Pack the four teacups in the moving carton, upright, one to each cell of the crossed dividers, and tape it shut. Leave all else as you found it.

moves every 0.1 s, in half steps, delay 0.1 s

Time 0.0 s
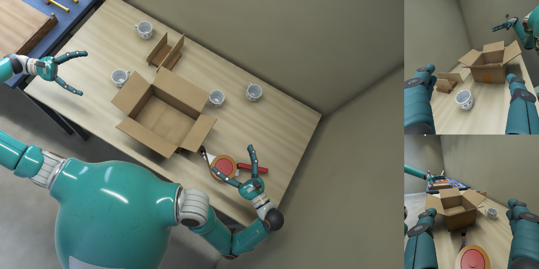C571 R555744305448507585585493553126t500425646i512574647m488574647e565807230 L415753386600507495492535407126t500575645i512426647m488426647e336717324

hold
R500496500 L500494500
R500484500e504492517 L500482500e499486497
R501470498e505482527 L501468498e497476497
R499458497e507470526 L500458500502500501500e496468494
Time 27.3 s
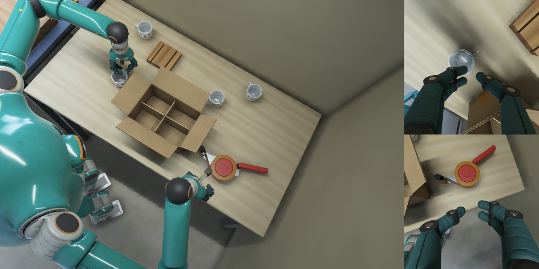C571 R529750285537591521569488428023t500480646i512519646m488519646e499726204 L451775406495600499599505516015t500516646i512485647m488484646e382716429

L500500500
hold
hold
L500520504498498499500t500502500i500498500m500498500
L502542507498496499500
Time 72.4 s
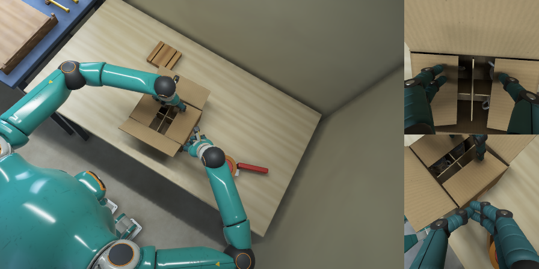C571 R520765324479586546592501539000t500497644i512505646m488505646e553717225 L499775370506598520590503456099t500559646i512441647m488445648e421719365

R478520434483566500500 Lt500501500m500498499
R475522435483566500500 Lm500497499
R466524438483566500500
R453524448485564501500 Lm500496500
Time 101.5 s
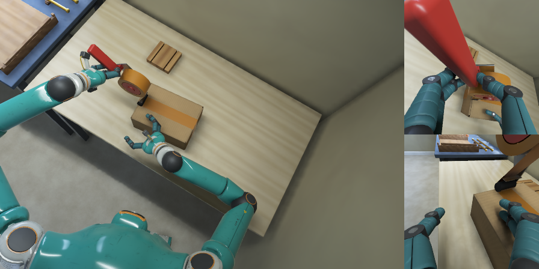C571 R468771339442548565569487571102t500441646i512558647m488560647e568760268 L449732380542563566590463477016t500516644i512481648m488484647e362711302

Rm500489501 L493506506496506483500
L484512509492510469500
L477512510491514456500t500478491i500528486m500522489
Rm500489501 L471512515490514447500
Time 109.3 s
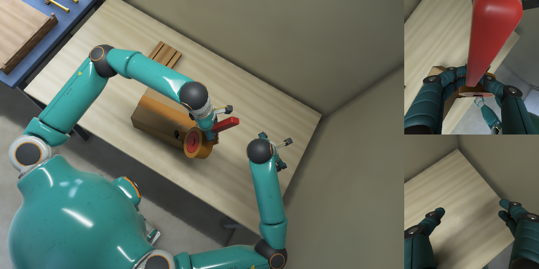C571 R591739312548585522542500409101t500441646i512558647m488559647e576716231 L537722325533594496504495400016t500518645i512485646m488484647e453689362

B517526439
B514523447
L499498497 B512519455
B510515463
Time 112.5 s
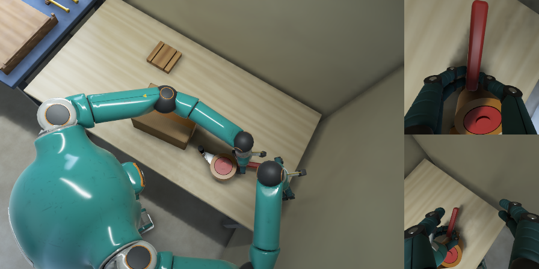C571 R599739291552585510518500402101t500441646i512558647m488559647e563717214 L578790312525596491487494401016t500518645i512485647m488485645e495723350

L509534499
L505518498
hold
hold
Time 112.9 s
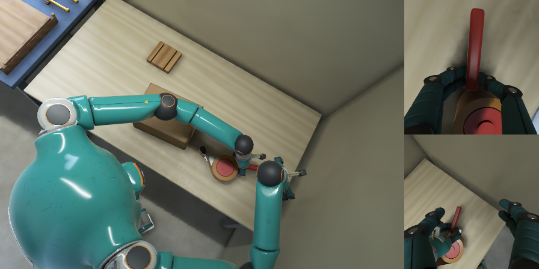C571 R599739291552585510518500402101t500441646i512558647m488559647e563716214 L579796312525596491487495401016t500518645i512485647m488485645e496727345

L500500500497500497500
hold
hold
L501498503501500498500t500478490i500515494m500515495
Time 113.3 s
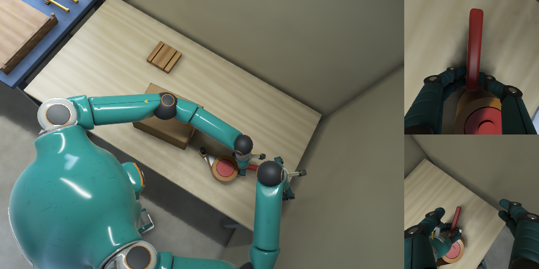C571 R599739291552585510518500402101t500441646i512558647m488559647e563716214 L579796312526596491487494401016t500518645i512485647m488485645e496728346

L501494503t500492497i500505498m500505499
Lt500501500i500499500m500499500
L500490500t500502500i500498500m500498500
L500472500t500503500i500497500m500497500
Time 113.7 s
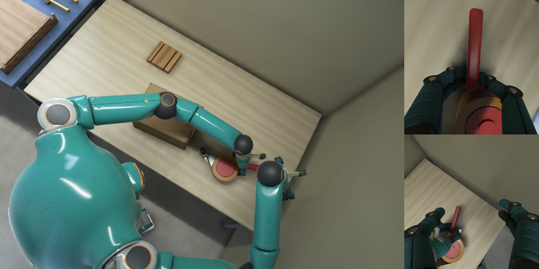C571 R599739291552585510518500402101t500441646i512558647m488559647e563717214 L579795312526596491487495401019t500520646i512483647m488483646e496727346

L498450499t500503500i500496500m500497500
L487426500t500512499i500487499m500487500
L472410500t500512500i500485500m500486501
L445406498t500510500
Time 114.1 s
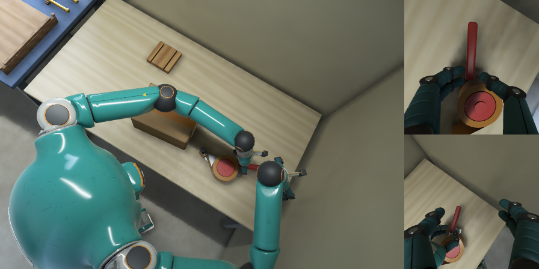C571 R599739291552585510518500402101t500441646i512558647m488559647e563716214 L578782312527596491487495401033t500527645i512476647m488476646e496722350

L417412499
L406418501
L406420501i500499499
L415428498m500499500
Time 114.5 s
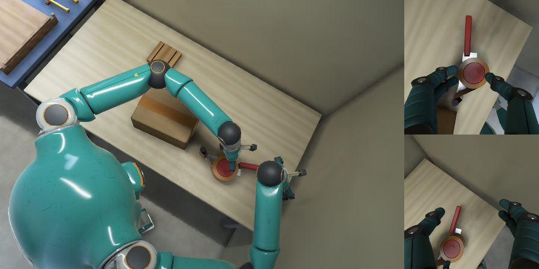C571 R599739291552585510518500402101t500441646i512558647m488559647e563717214 L560763312528596491487494401049t500534646i512467647m488468646e489711366

L428440498
L449458500
L466474500
L484486498
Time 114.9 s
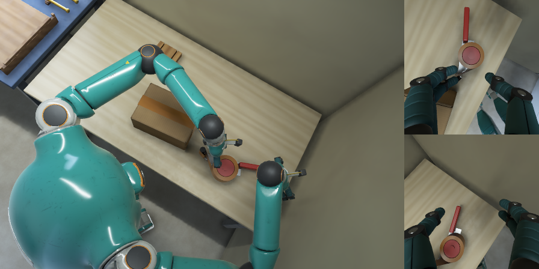C571 R599739291552585510518500402101t500441646i512558647m488559647e563716214 L546751312528596491487494401050t500534646i512467646m488467646e483704375

L494494500
hold
hold
hold
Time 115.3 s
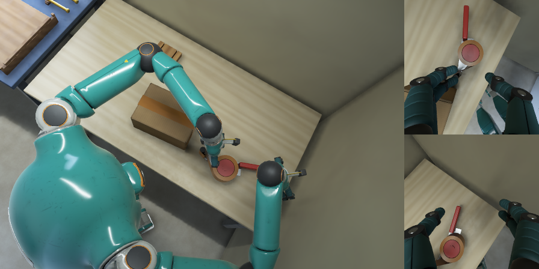C571 R599739291552585510518500402101t500441646i512558647m488559647e563717214 L545750312527596491487494401050t500534646i512467646m488467646e482703376

hold
hold
hold
hold
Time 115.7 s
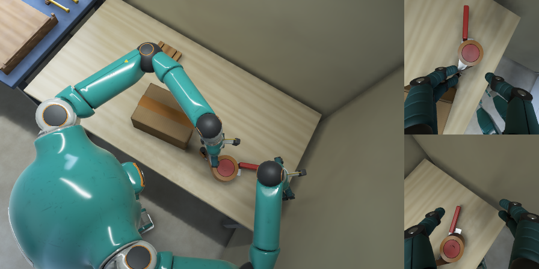C571 R599739291552585510518500402101t500441646i512558647m488559647e563716214 L545750312527596491487494401050t500534646i512467646m488467646e482703376

hold
hold
hold
hold
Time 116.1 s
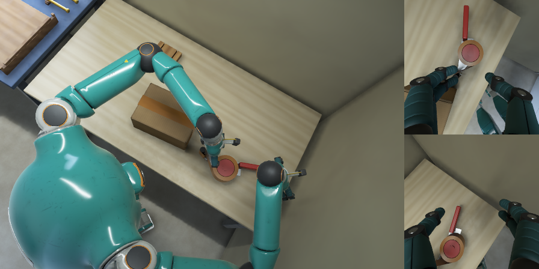C571 R599739291552585510518500402101t500441646i512558647m488559647e563716214 L545750312527596491487494401050t500534646i512467646m488467646e482703376

done
